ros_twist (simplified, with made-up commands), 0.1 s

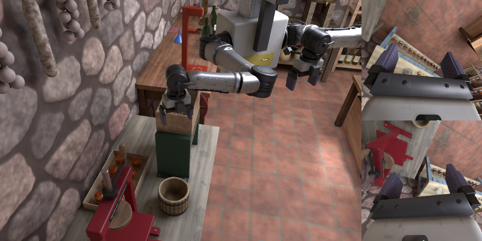R 370 -523 1316, 0 0 -100, 0 100 0, 94. L 447 -37 1411, 0 0 -100, 0 100 0, 94. Base. Camera 1149 -802 1982, -72 27 -64, 35 94 1

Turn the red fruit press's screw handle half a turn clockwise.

right_twist: {linear: {x: 0.000, y: 0.000, z: 0.000}, angular: {x: 0.00, y: 0.00, z: 0.00}}
right_gripper: {position: 0.094}
left_twist: {linear: {x: 0.000, y: 0.000, z: 0.000}, angular: {x: 0.00, y: 0.00, z: 0.00}}
left_gripper: {position: 0.094}
cmd_vel: {linear: {x: 0.036, y: -0.022}, angular: {z: 0.55}}
